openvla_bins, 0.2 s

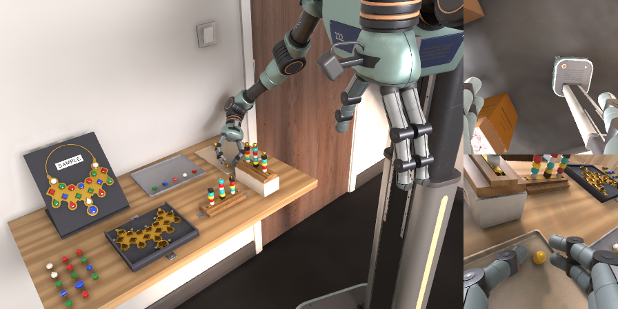R -12 18 1400, -12 87 -48, -96 -23 -17, 24, tips 0 -23 146, 12 17 146, -12 18 147. L 180 -11 486, 8 87 49, -29 -45 84, 126, tips 0 75 145, 12 -74 147, -12 -74 147. Base. Camera 739, -8 -87 -49

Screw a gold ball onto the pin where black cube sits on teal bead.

128 127 126 148 129 123 40 128 131 128 128 128 128 128 128 128 128 128 128 128 128 128 255 128 128 128 128 128 128 128 128 128 128 128 128
